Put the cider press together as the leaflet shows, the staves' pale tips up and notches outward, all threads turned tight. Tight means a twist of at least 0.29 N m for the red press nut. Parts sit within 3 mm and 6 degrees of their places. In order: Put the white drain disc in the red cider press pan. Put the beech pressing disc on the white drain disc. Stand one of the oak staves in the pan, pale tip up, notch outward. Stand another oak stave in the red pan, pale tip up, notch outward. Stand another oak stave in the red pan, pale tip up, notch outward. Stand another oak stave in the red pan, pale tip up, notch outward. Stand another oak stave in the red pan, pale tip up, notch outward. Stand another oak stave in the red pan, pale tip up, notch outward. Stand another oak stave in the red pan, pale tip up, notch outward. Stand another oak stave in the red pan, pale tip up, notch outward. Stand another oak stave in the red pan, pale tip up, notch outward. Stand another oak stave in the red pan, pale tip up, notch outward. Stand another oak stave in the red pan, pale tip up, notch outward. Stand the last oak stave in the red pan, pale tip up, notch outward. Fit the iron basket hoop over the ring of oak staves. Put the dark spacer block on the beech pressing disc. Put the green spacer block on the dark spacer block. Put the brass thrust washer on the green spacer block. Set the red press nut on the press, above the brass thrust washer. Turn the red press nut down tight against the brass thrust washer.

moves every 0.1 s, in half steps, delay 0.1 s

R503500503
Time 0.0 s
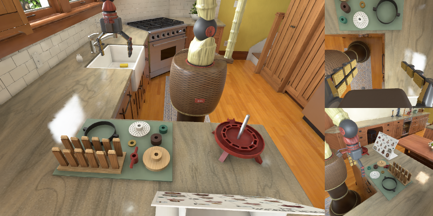C538 R440582464501600500400501501132e524453491

B499496500
B499486500
B501472500
B503461501
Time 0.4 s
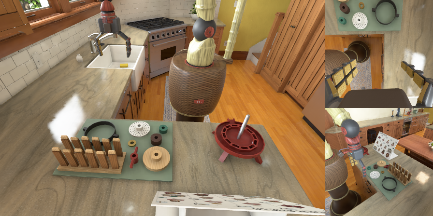C538 R437581463500600501400500501132e522453490

B504455501
B505456501
B505463501
B504475501
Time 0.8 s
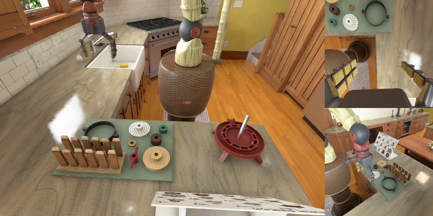C538 R418583461501600501400501501132e505453490

hold
hold
hold
hold
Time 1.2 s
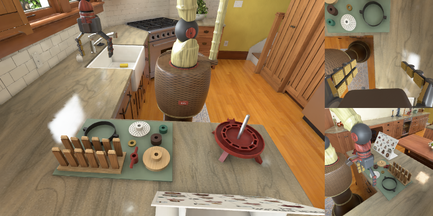C538 R416581462500600500400500501132e501452490

hold
R494506499
hold
hold
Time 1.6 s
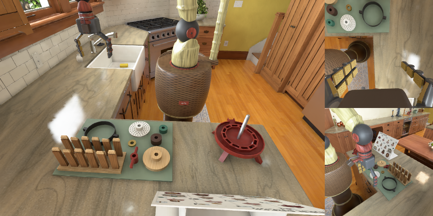C538 R415582460501600501400501501132e499453489

hold
hold
R506504501
R517516489
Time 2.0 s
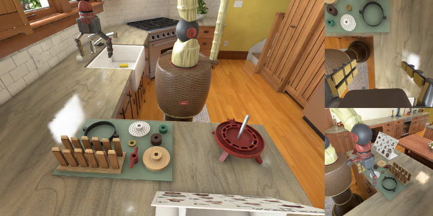C538 R415582461501600500400501501132e499452489

R529532476500500500460
R547554459500500500460
R561570448500500500460
R572580439
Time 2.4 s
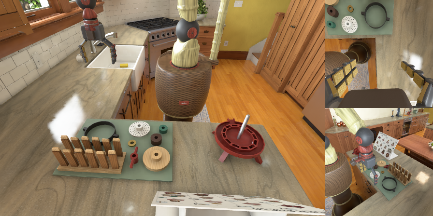C538 R422590454501600501400501501131e499453487

R575582434497500500460
R577584432496500501460
R577586432497500500460
R576586435497500500460
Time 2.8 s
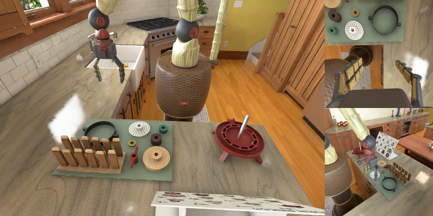C538 R437607440500600501400500502099e498456479

R575584434497500500463
R577584432
R577586432
R577586432
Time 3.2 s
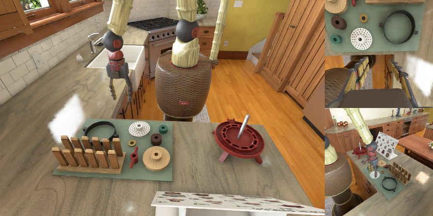C538 R452624426500600502400500502062e495463467

R575584434
R570578438
R564572445
R548554458
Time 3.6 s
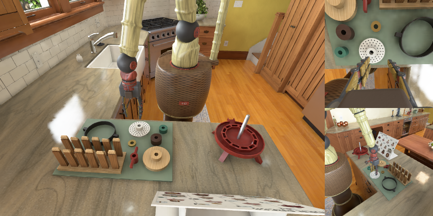C538 R466641413500600502400500502058e494473450

R534538472
R517518486
hold
hold
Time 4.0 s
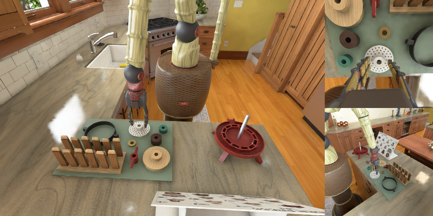C538 R472647407500600501400500502058e495479442

R501500504497500500500
hold
hold
R501500502
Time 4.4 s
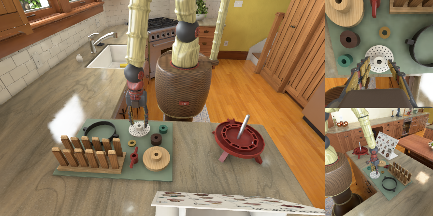C538 R472647407500600500400500501058e495479442

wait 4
R502514509
R502526512
R500532510
R501528504500498500469
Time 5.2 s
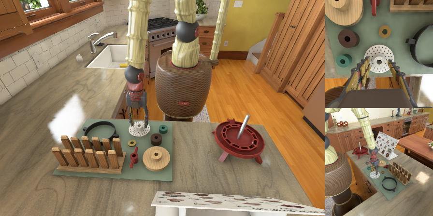C538 R472650408500600500400500502058e493480441

R503516503
R503506503
hold
hold
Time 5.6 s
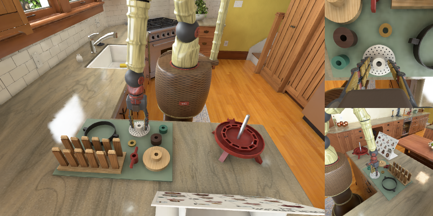C538 R472653408500600500400500501058e492483439

hold
hold
hold
hold
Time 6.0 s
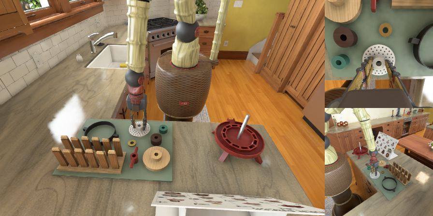C538 R472653408500600500400500501039e492483439

hold
R503498503
R504478502
R510456500
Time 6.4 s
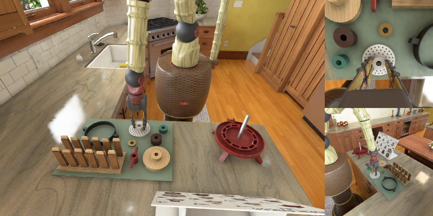C538 R472653408500600500400500501038e492483439

R530430496
R556418493
R584420486
R604434482
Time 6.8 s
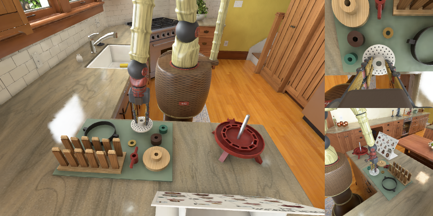C538 R477641407499600500400499501038e501473446

R616446478500500497500
R620452477
R622454478
R622454478
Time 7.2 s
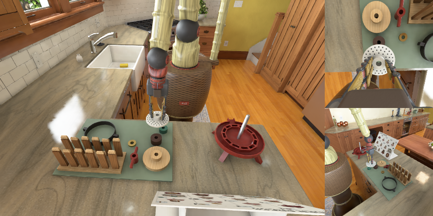C538 R499629403499600500400499501038e517464451

R622454478
R624454479
R624454479
R623452477
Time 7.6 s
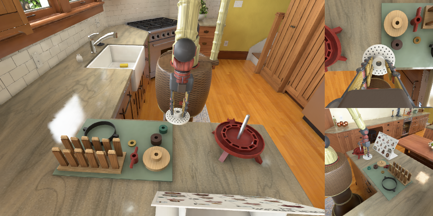C538 R523619398499600500400499501038e531459456

R623454477
R623454477
R623454477
R624454479
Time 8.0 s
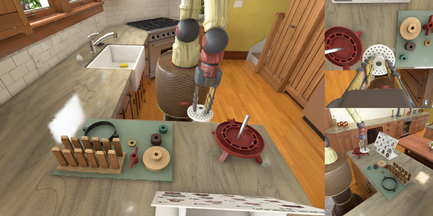C538 R547610393499600500400499501038e541456461

R624454479
R624454479
R623456477
R619462478
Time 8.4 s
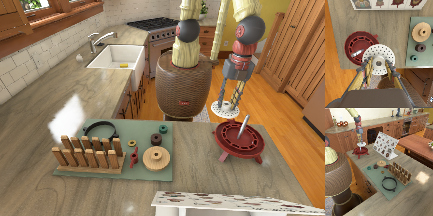C538 R571600388499600500400499501038e549455463

R601486482
R578512488
R546534496
R522540498
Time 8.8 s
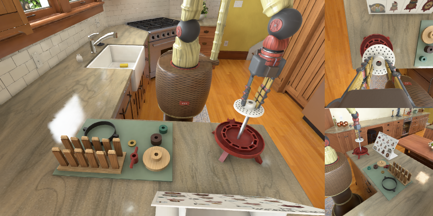C538 R590596384499600500400499501038e556457460

R505530503
hold
hold
R504500505500500500500
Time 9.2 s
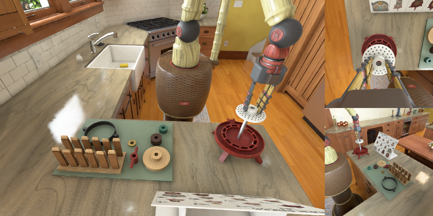C538 R593602383500600500400500501038e559459456

hold
hold
R501508504
R498516507
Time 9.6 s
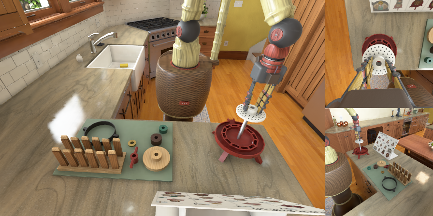C538 R593602384500600500400500501038e559459456

R499522508
R499524506
R503538503
R503554503
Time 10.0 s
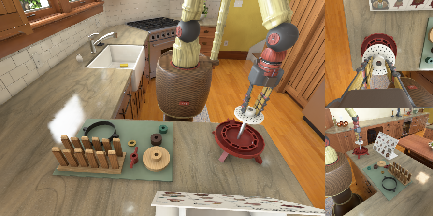C538 R592605384500600500400500501038e559460455

R503574503
R503588503
R503596503497500500500
R503596503
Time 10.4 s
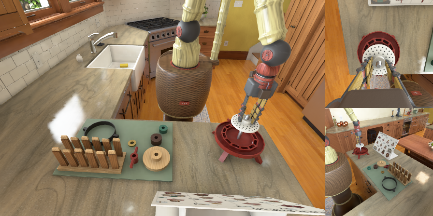C538 R592619384500600501400500501038e563466447

R504586505
R504572505
R503550503
R503530503
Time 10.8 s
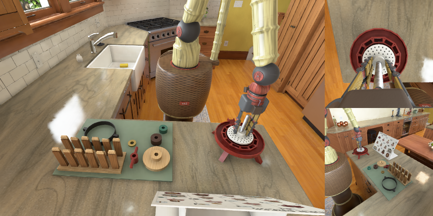C538 R592637384500600500400500501038e568476437

R503514503
hold
R503502503
hold
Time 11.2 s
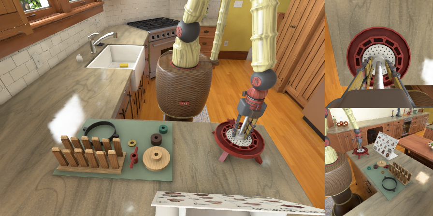C538 R592641384500600499400500501038e570479435

R503502503500500500510
hold
hold
hold
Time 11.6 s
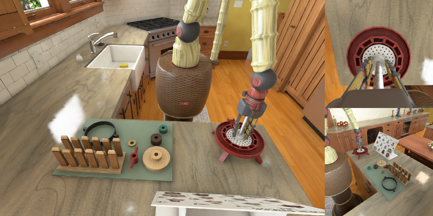C538 R592641384500600500400500501038e569479435

R503502503
hold
R503498503
R503478503
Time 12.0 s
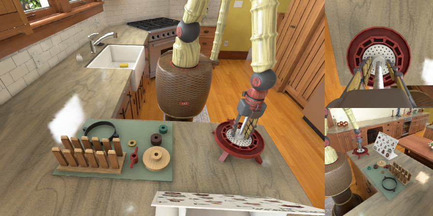C538 R592641384500600500400500501048e569479435

R503452503
R503420503
R503398503
R504378502
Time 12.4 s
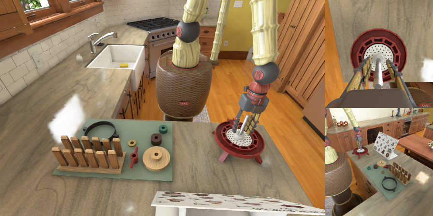C538 R592632384500600499400500501048e567473440

R501372502
R494378499
R480394498501500502517
R450434489
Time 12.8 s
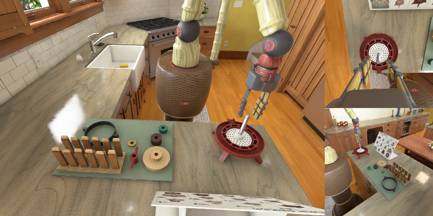C538 R591607384500600499400500501048e559460455

R418478482
R396524477
R387548476
R386562477
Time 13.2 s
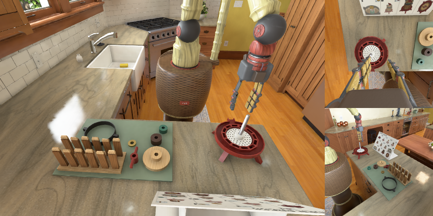C538 R577600380501600499400501501057e551457458

R386564477
R387566479
R387568479500500503500
R386566477
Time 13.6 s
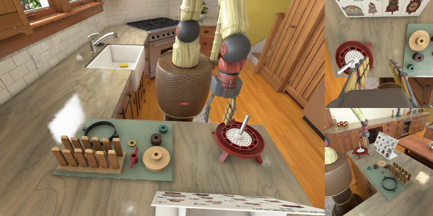C538 R553612375501600500400501501065e544462448

R387566476
R386566477
R386568477
R386568477
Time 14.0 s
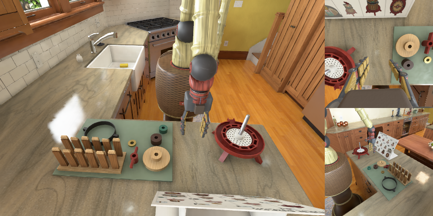C538 R530625370501600501400501501065e533470437

R389566477
R394562478
R404556480
R426542485
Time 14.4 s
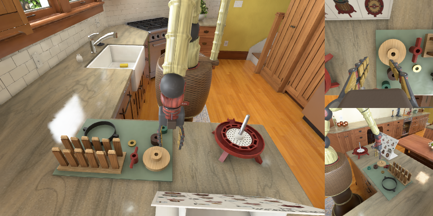C538 R508639364501600501400501501065e520480427

R450528492
R477514498
R494506502
hold
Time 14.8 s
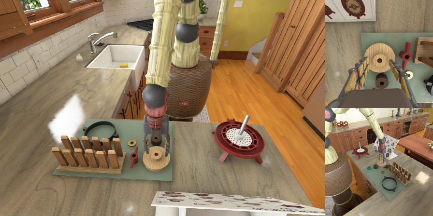C538 R496645362501600500400501501065e513486423

hold
R500518503
R500532503
R501538504
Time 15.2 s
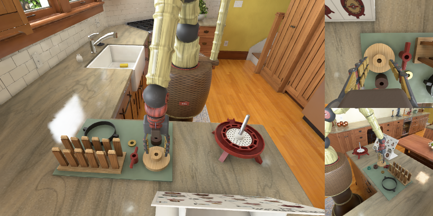C538 R496646362500600500400500501065e513487422

R501530502500500500469
R502518506
hold
hold
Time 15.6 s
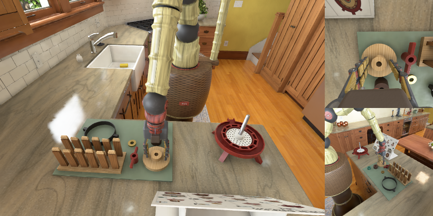C538 R496652362500600501400500501065e512491419

R503500503
hold
hold
hold
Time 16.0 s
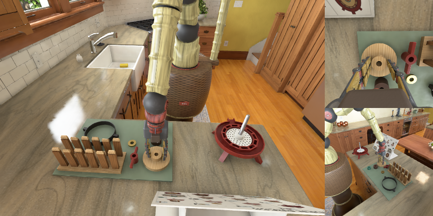C538 R496652362500600500400500501048e512491419

hold
hold
R503496503
R503476503
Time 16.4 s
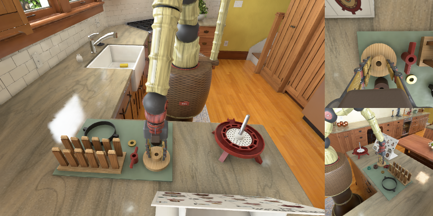C538 R496652362500600500400500501046e512491419

R504448502
R511414504
R525392508
R550384514
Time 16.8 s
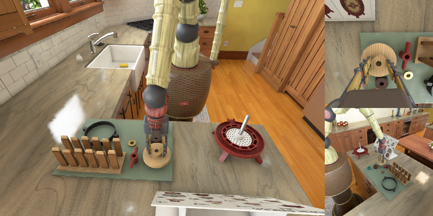C538 R496643362500600500400500501046e514484424

R574388517
R596404523
R610418524
R621436528
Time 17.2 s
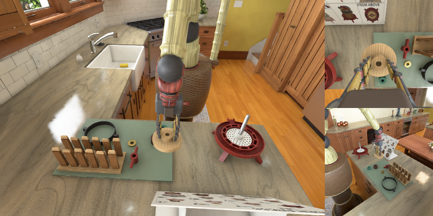C538 R509621365500600500400500501046e524469438

R626444529
R631452530
R633456531
R635460532
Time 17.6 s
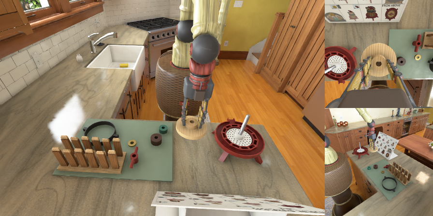C538 R534609371499600500400499501046e536461449

R635460532
R635460532
R635460532
R635460532
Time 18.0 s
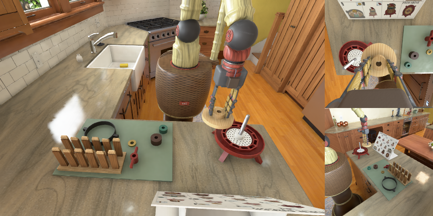C538 R560601377499600500400499501046e545458457

R631464530
R615486527
R593510522
R557534513
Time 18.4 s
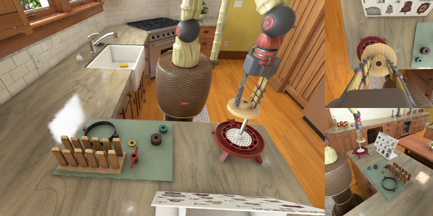C538 R585594382499600500400499501046e553456461

R528542506
R507532505
hold
R504500505
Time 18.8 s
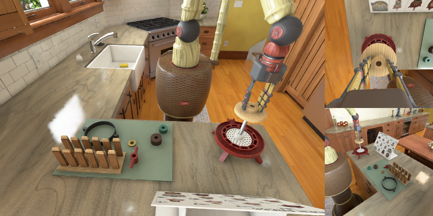C538 R592601384500600501400500501046e558459458

hold
hold
hold
hold
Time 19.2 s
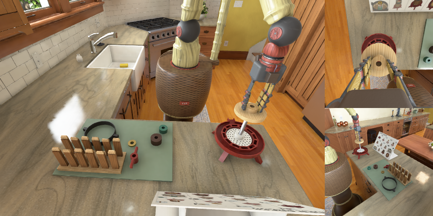C538 R592601384500600500400500501046e558459458

R504502502
hold
hold
hold
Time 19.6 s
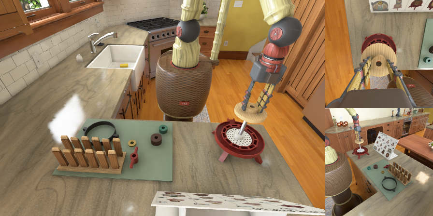C538 R592601384500600500400500501046e558459457

R502504506
R502510506
R502518506499500498500
R503522503
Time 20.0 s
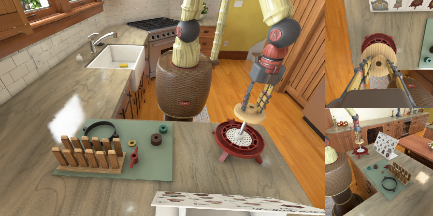C538 R592602384500600500400500501046e558459457

R503528503
R504538502
R504556505
R504572505
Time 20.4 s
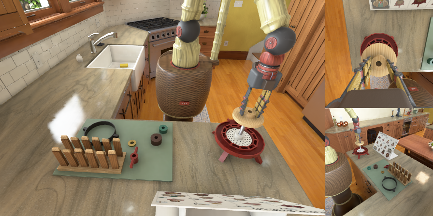C538 R592609384501600500400501501046e559462454

R503582503
R503582503
R503570503
R503554503
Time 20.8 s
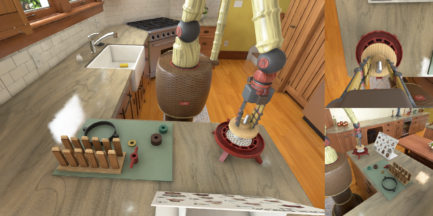C538 R592625384501600500400501501046e564469445

R503536503
R501522504
R503510503
hold
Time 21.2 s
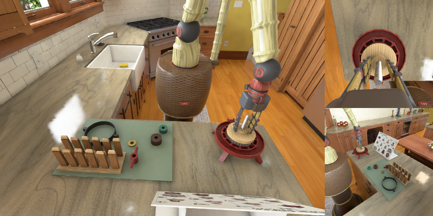C538 R592632384501600500400501501046e566474441

hold
R503502503500500500510
Re512516454
Re512516454
hold
